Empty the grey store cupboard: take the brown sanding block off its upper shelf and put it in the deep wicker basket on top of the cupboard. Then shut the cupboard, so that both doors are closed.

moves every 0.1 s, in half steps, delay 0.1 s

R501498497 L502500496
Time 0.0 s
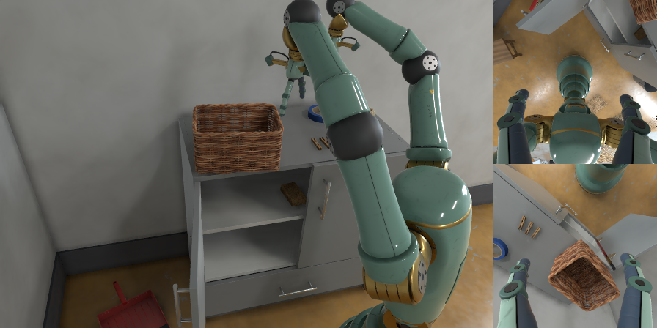C535 R557598499500600500449500414083t500451596i500549597e609586479 L526590435500600500552500586083t500550596i500451597e545579384

R500500496
R495504496503502498500
R485508495507508496500
R475516494509514492500e470506505 L500498496
R464524492514518489500e460512508
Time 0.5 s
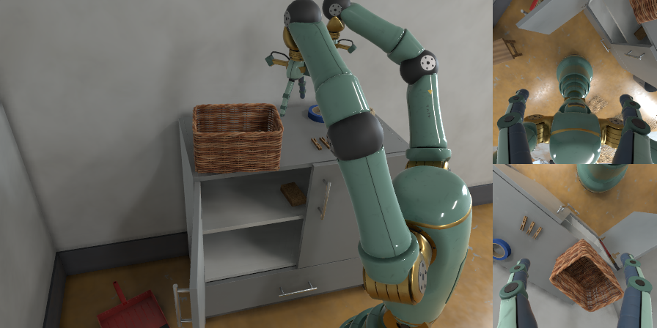C535 R554600499504600504444506417083t500450596i500549597e606586479 L526590435500600500552500586083t500550596i500451597e545579384

R454532491520520490500e452516507
R445540488524524489500e446520504
R437550483528526492500e437524505
R427558478531528497500e430532506
R421566472533528503500e425540505
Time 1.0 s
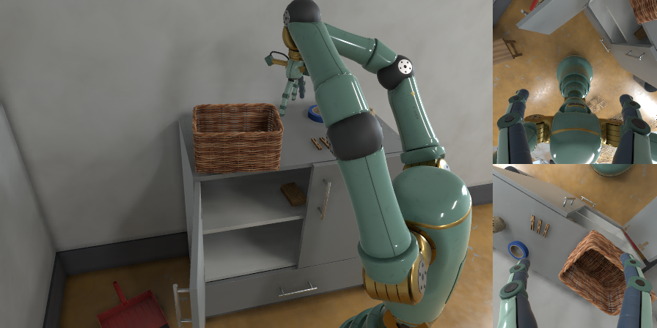C535 R536615496516595527426530439083t500450596i500549597e591592481 L526590435500600500552500586083t500550596i500451597e545579384

R416574465532530510500e421550503
R413580456531530518500e420562501
R411586445527530528500e422572497
R414590436520532539500e423582494
R418592426511534547500e428592491
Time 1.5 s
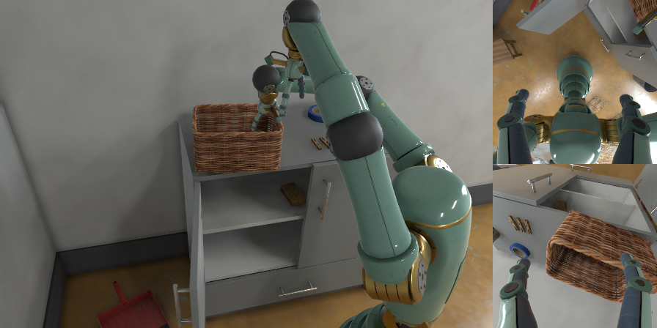C535 R513636484506589546408523467083t500450596i500549597e571609481 L525590435500600500552500586083t500550596i500451597e545579384

R423590419502538556500e434600485
R432586415491544560500e443608481
R441580414479552563500e454616477 Le496504505
R450572421467560564500e464618469
R461564430457570563500e479616466
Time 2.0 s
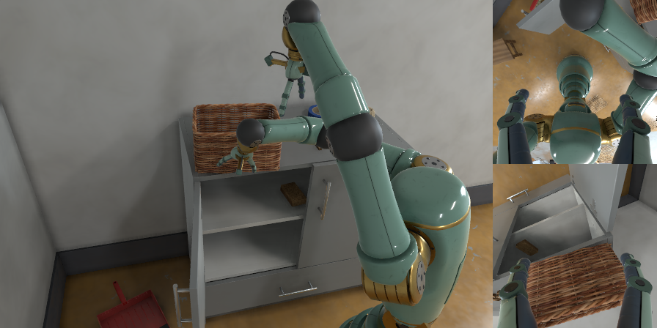C535 R494658462476589538406469513083t500450596i500549597e557639476 L525590435500600500552500586083t500550596i500451597e545579383

R469560444449578558500e490618461
R477556460443586552500e501614457
R487556480441594545500e511608453
R499558498441598537500e519600452
R509564514444600531500e526592451
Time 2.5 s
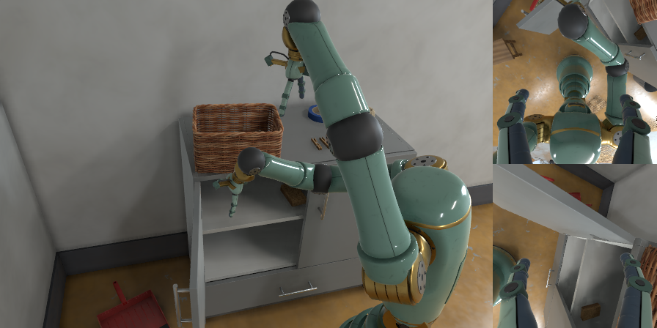C535 R488674453457588520471466590083t500450596i500549597e558669464 L525590435500600500552500586083t500550596i500451597e545579384

R516570525447602524500e532582449
R526574533451600517500e534572450
R535576537459594510500e536562451
R544576536464588504500e535552454
R549574536471580502500e534542460
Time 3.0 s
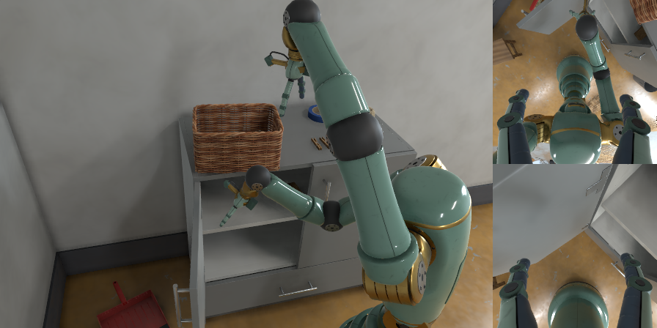C535 R496695462462590519559508580083t500450596i500549597e567688450 L525590435500600500552500586083t500550596i500451597e545579384

R550568530478570499500e532534465
R548558524483560496500e526526470
R541548519488548496500e520518476
R532536513492534495500
R521522508496522498500
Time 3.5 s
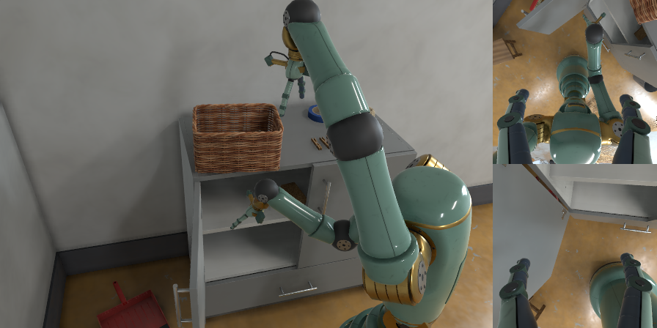C535 R508711468475594522592516536083t500450596i500549597e574695442 L525590435500600500552500586083t500550596i500451597e545579384

R511508502
R504500500500502500500
hold
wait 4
R503496498
hold
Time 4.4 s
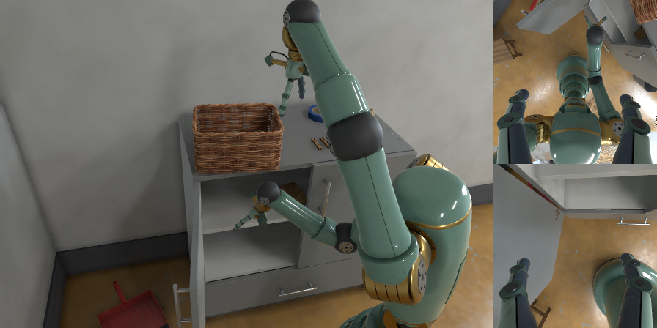C535 R509711469475594522593516534083t500450596i500549597e575696442 L525590435500600500552500586083t500550596i500451597e545579384

hold
hold
R502506499e496504500 L502506499e493510504
R503520501e496520500 L500522500e490524504
R503536501499500498500e496536500 L498538501e488538503
R500546500e497544502 L500546500e485544498
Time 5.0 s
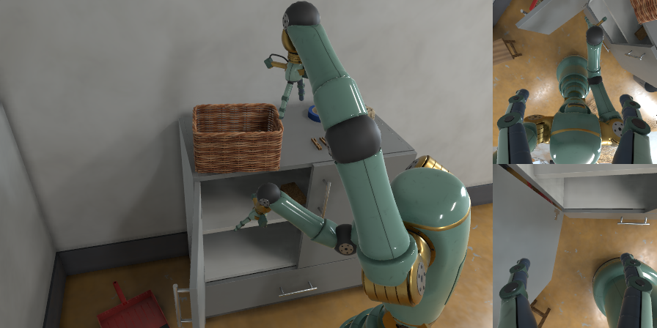C535 R509715469476595522593516534083t500450596i500549597e575700442 L525593435500600500552500586083t500550596i500451597e543583383

R499548498e498546501 L503548498500500500500e482544495
R502542499e498546501 L505542497e486542497
R502528499e495542503 L505530497e492542505
R502510499501500502500e493526504 L506512498e498528508
L506500498e499510506
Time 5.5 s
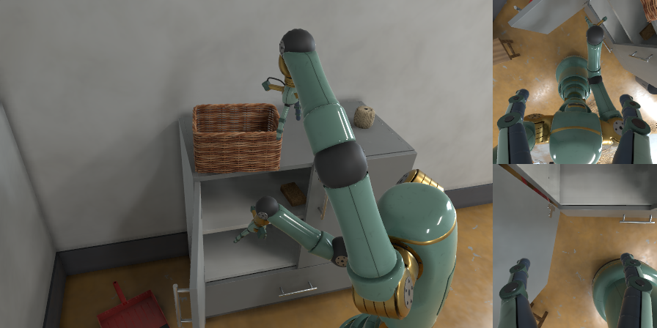C535 R508726468476595522593516534083t500450596i500549597e574711442 L525604435500600500552500586083t500550596i500451597e541593383

R503496501
hold
hold
hold
Rt500496498i500504498
Rt500489494i500512494
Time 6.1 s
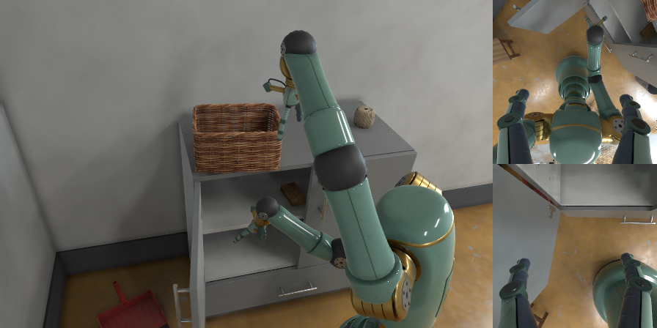C535 R509725469476594522593516534083t500450596i500550597e574711442 L525604435500600500552500586083t500550596i500451597e541593382

Rt500481488i500519488
Rt500481485i500520485
Rt500486488
Ri500508492
hold
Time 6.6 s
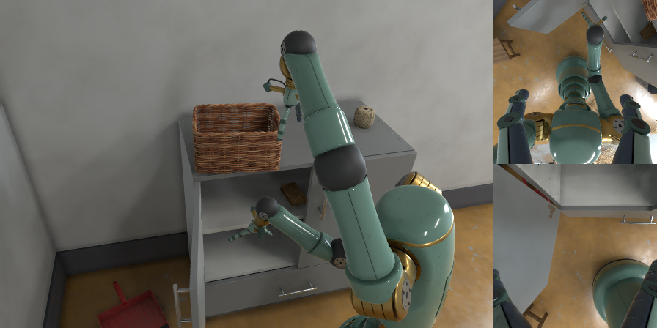C535 R509725469476595522593516534083t500428580i500571582e574711442 L525604435500600500552500586083t500550596i500451597e541593382

hold
R506504520503504498500t500502502i500496503
R512510545508506497500t500505504i500496504
R517514565513510494500i500495504
R520516577515512493500t500501501i500497502
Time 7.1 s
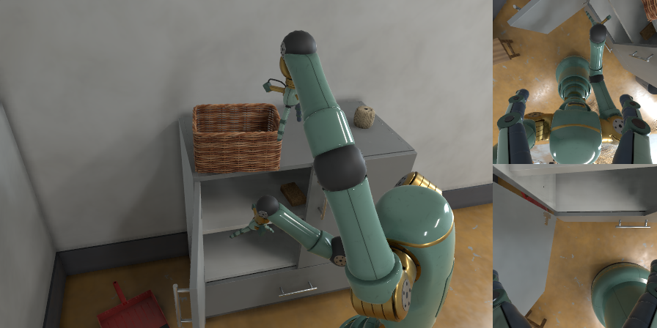C535 R511728477479594528594512531083t500431583i500569584e575711446 L525604435500600500552500586083t500550596i500451597e541593382

R524518587516514492500t500505505i500489508
R529520591517514494500t500501501i500501499
R533520590517516494500e514498545
R536518591519518493500i500505496e513496546
R540516589520520494500e512496542
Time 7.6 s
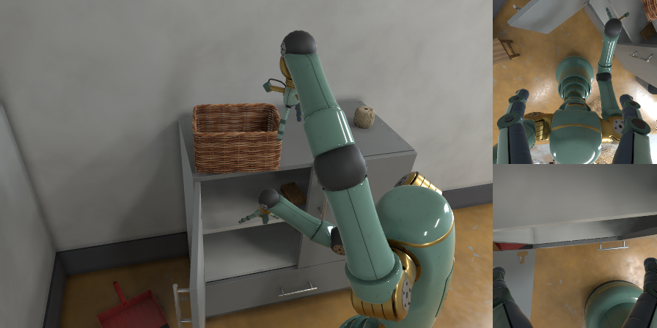C535 R519733502491589545598501517083t500433584i500566586e578711457 L526604435500600500552500586083t500550596i500451597e541593382

R545514585518522495500
R551512584518524495500
R554510582518526495500
R560510576519526497500
R564506571519528497500
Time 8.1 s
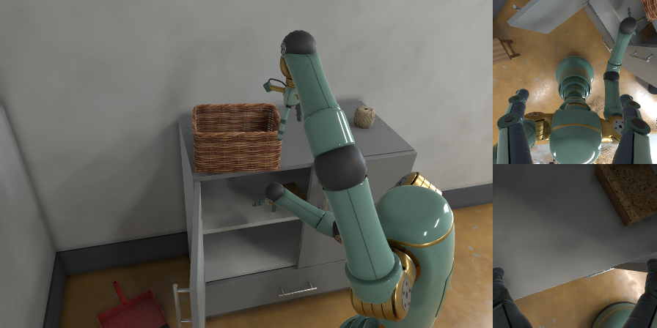C535 R533737525507580560600496494083t500432584i500567586e583710466 L526604435500600500552500586083t500550596i500451597e541593383

R567504562518530498500
R565502551517528501500e524498523
R561498540515524502500
R555496531513522501500
R546496521510520501500
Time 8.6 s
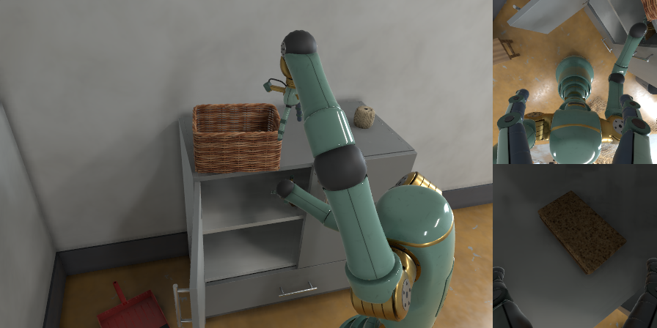C535 R550738539523571567595498469083t500432584i500567586e590710470 L526604435500600500552500586083t500550596i500451597e541593382

R537494514507516500500
R521496508
R507498500503502501500
hold
R501498497500500500500
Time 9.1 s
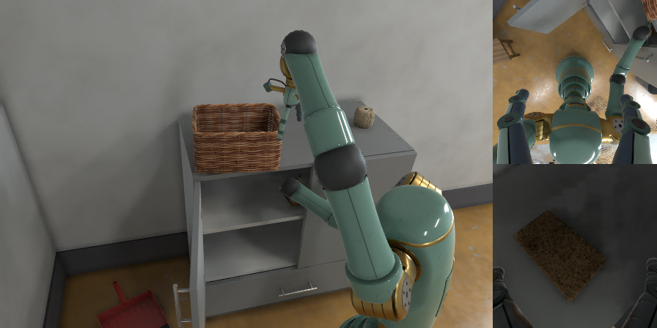C535 R556737541528568568592500462083t500432584i500567586e592711471 L526604435500600500552500586083t500550596i500451597e541593383

R500500500
R500510507502494499500
R501522513506490498500
R499526517506492498500
R497524518504496500500
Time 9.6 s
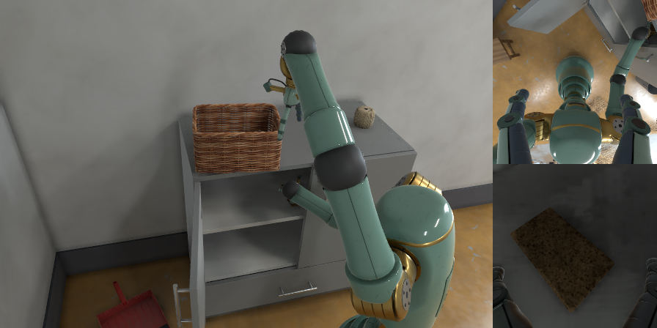C535 R555742544525566571594500466083t500432584i500567586e592710472 L526604435500600500552500586083t500550596i500451597e541593383

R496518517503498498500
R497512514
hold
hold
hold
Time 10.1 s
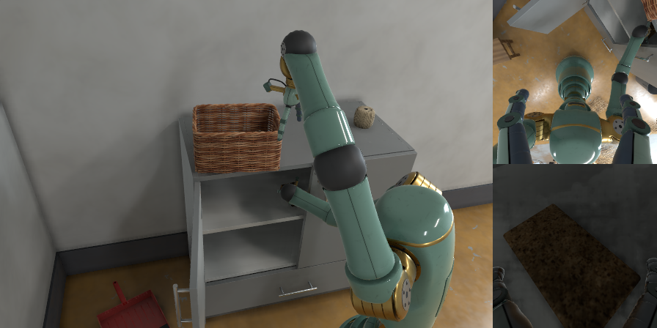C535 R555745547525565572594499467083t500432584i500567586e590709473 L526604435500600500552500586083t500550596i500451597e541593383

hold
Rt500506505i500494504
Rt500512509i500488508
Ri500488508
Rt500512508i500488508
Rt500513505i500488505
R502498499t500512504i500488504
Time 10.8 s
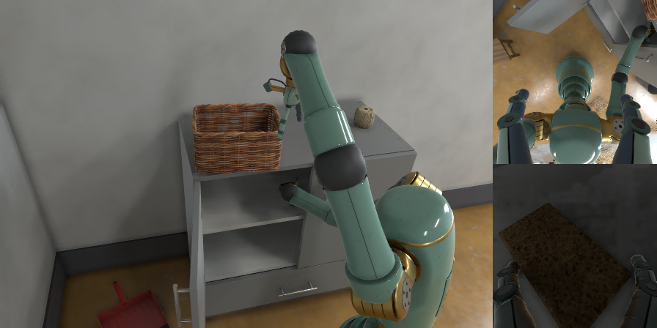C535 R555745547525565572594499467083t500446594i500554594e590709473 L526604435500600500552500586083t500550596i500451597e541593383

Rt500510501i500488502
Rt500505500i500486501
Rt500503500i500487500
Rt500503501i500499501
Rt500512503i500486501
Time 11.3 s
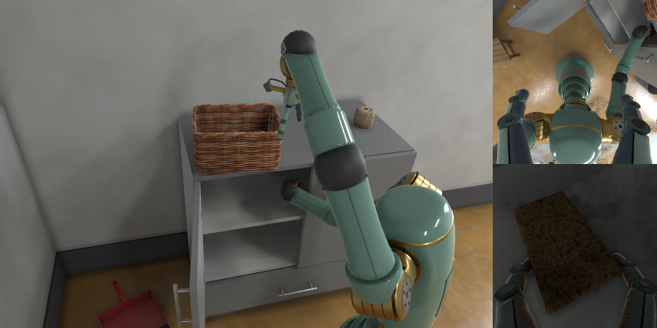C535 R555745547525565572594499467069t500456596i500537597e590709473 L526604435500600500552500586083t500550596i500451597e541593383

Rt500526502i500468497
Rt500534498i500453487
Rt500532497
Rt500537491i500458483
hold
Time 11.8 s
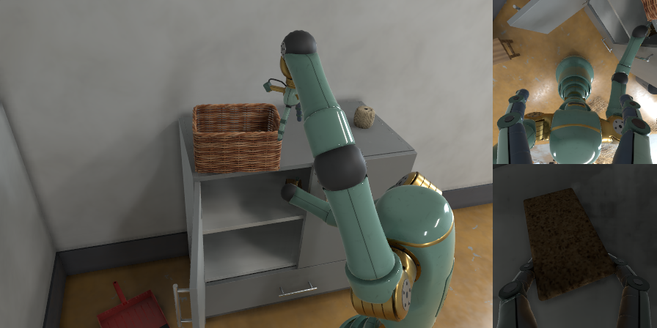C535 R555745547525565572594500467059t500461598i500531598e590709473 L526604435500600500552500586083t500550596i500451597e541593383

hold
R498484489503498501500i500457482
R491468478503494501500
R482460460500490500500t500532493i500457483
R475460442498486501500t500532494i500458484e514518477
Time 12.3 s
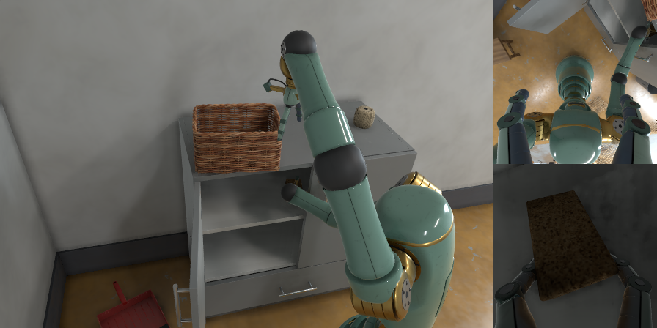C535 R553741544523564573595500470058t500463597i500532597e592711470 L526604435500600500552500586083t500550596i500451597e541593383

R469470425498480501500t500531494i500459485
R463480412498476501500t500530495i500461487
R463486405498476501500t500528496i500463488
R468490402500474500500i500464489e517520456
R476494399500472500500t500527497i500465490e525518458
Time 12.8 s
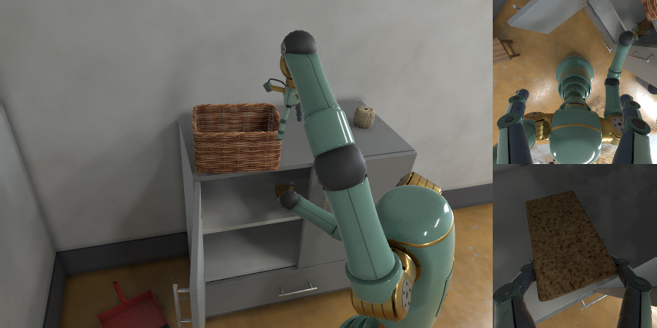C535 R543735522507566575600501490059t500462597i500532597e597717459 L526604435500600500552500586083t500550596i500451597e541593383

R484498399500474500500i500466490e527516457
R488498399500474500500t500526497i500467491e527514457
R491498399502474499500e528512458
R493500407502476499500
R496500419503478501500
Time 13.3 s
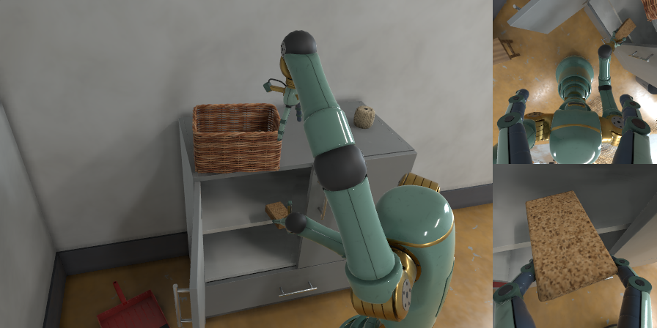C535 R539735495488565575599500515059t500462597i500532597e605721447 L526604435500600500552500586083t500550596i500451597e541593383

R498500433503480501500
R499500446500486500500
R499498468500492500500
hold
R502498499
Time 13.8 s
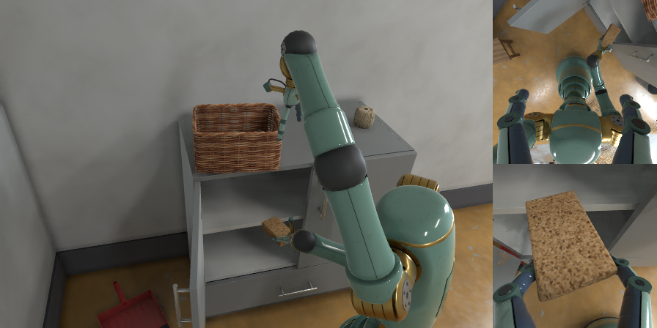C535 R538735481478564573596500528059t500462597i500532597e608722442 L526604435500600500552500586083t500550596i500451597e541593383

hold
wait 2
R500496500 L502496499
R500486500e497490507 L503488498501500502500e501490502
R502474499501500502500e499476506 L505476497e504476500
R502464499e499464503 L504464495e506466501
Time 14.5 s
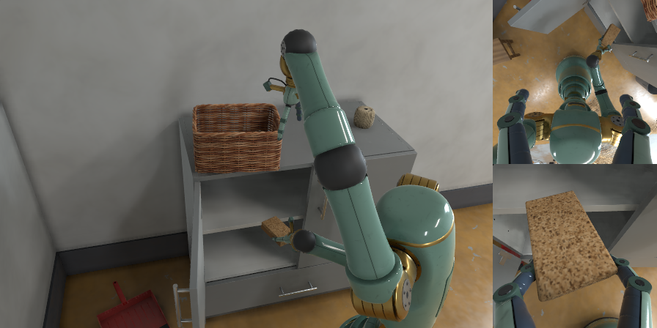C535 R537733481478564574596500529059t500462597i500532597e608719443 L526602435499600501552500586083t500550596i500451597e542591382

R502456499e498458501 L502456496e507462507
R500448500e496456500 L502448499e519458514
R502446499e494456499 L502446499e529456520
R502452499e497456499 L503452498e519458512
R502458499e498456501 L503458498e507462507
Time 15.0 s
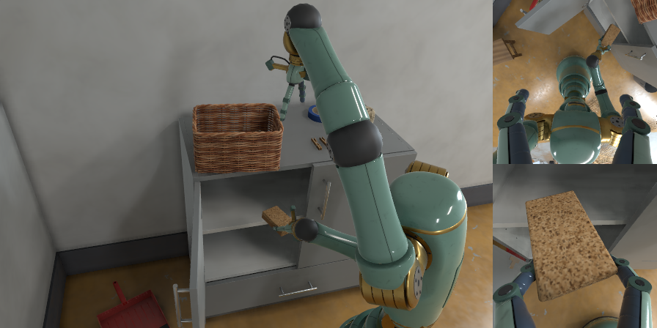C535 R538720481478564574596500528059t500462597i500532597e608707443 L526589435499600501552500586083t500550596i500451597e547579385

R500458500e498458501 L502460499e505462508
R502456499e497458499 L502458499e511462510
R502456499e497458499 L502456499e511462510
R501456497e498456501 L502456499e507462507
R501454497e498454501 L501454497e508460509
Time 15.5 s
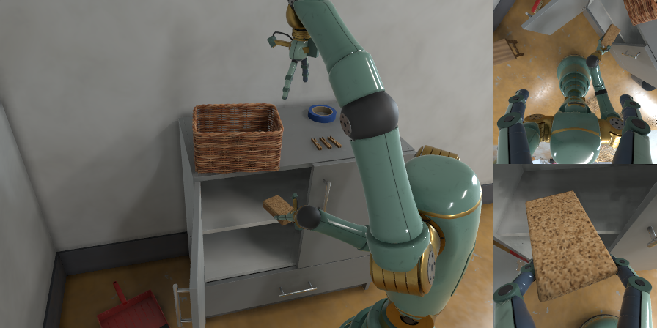C535 R538707481478564574596500528059t500462597i500532597e608695442 L526577435499600501552500586083t500550596i500451597e550567386

R502456499e498454501 L501456497e504460507
R502456499e499454498 L502456499e502462506
R502454499e497454499 L502454499e505460508
R502454499e498454501 L502456499e505460508
R502456499e498454501 L501456497e504462507
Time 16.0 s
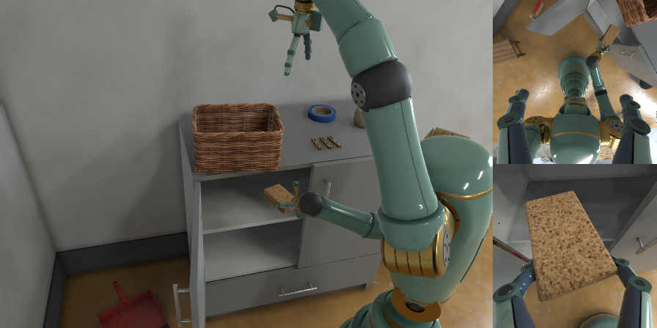C535 R538696481478564574596500528059t500462597i500532597e608682442 L526566435499600501552500586083t500550596i500451597e552555388

R502460499e498456501 L499460498e500462507
R502468499e500456500 L499468498e499462503
R502478499e500470500 L502478499e501472502
Le499490503
hold
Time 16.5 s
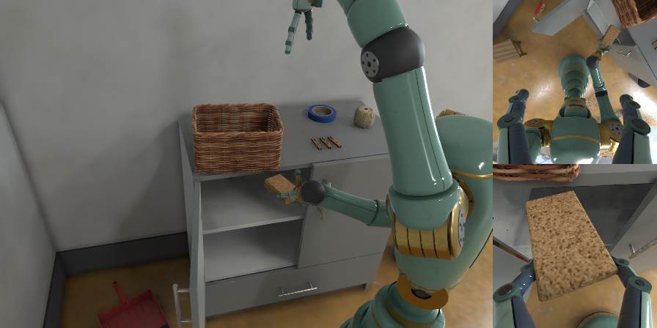C535 R538688481478564574596500528059t500462597i500532597e609673442 L526557435499600500552500586083t500550596i500451597e553547388

L501498497
R501496497500500500500
hold
R501494497
R497478495500496500500
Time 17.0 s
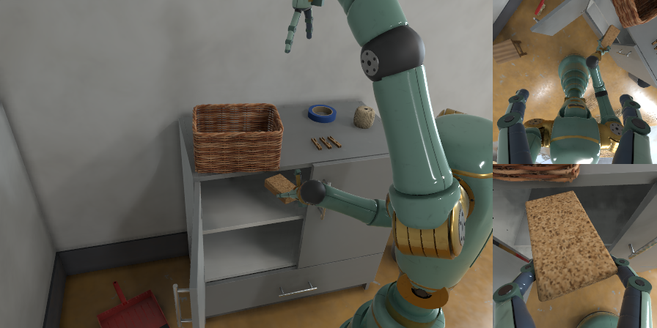C535 R538688481478564574596500528059t500462597i500532597e609674442 L525557435499600500552500586083t500550596i500451597e553547388

R491460489498490501500
R484442486498486501500
R480428484499484503500
R478416483499480503500e466490517
R474406486499476503500e457486525
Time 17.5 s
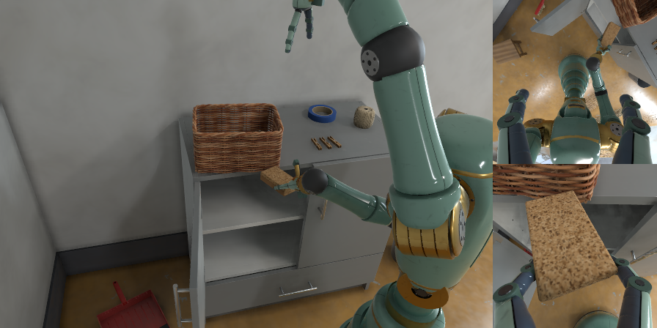C535 R533672477467564569591502541059t500462597i500532597e603672444 L525557435499600500552500586083t500550596i500451597e553547388

R473402491499474503500e448482526
R470402498501474502500e439476527
R469404510500474500500e433468533
R466408524497474499500e432460538
R463418542497474499500e439452546
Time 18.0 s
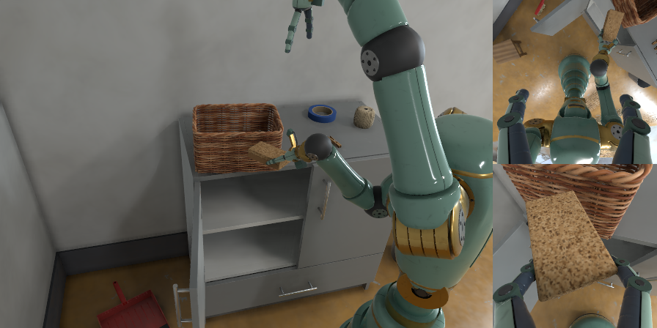C535 R524646479451565558578503562059t500462597i500532597e587665452 L525557435499600500552500586083t500550596i500451597e553547388

R462432560496476498500
R464450577494480494500
R466468588491482494500
R466486592491484494500
R467500594490486492500
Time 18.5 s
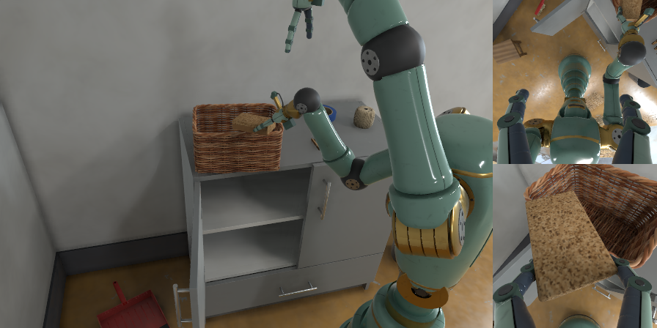C535 R514635497445570545566503575059t500462597i500532597e577651466 L525557435499600500552500586083t500550596i500451597e553547388

R471516592489488490500
R473530588488490489500 L502500496
R475548580489492486500
R476562570489494486500
R481572548491496486500
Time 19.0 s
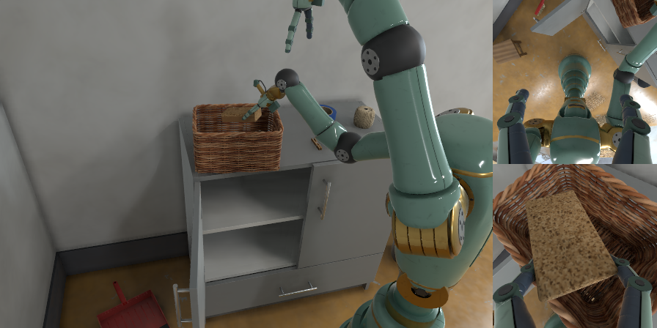C535 R506644522449580532559505581059t500462597i500532597e573637476 L525557435499600500552500586083t500550596i500451597e553547388

R487576525494498487500
R493574507497500488500
R495566496498500489500
R496556490500500493500
R499546491501502494500
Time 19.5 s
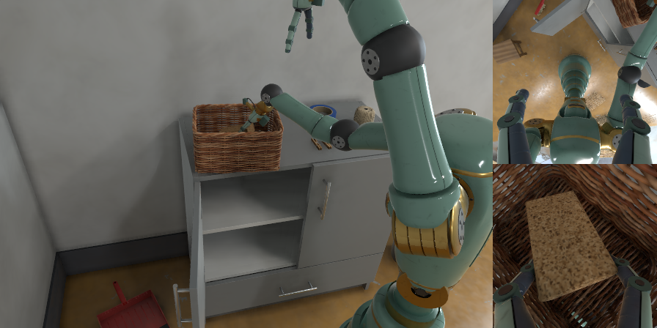C535 R503664527458587527558503582059t500462597i500532597e570633476 L525557435499600500552500586083t500550596i500451597e553547388

R502536492
R502530492501500497500
R502526492
R502520492
R503518493
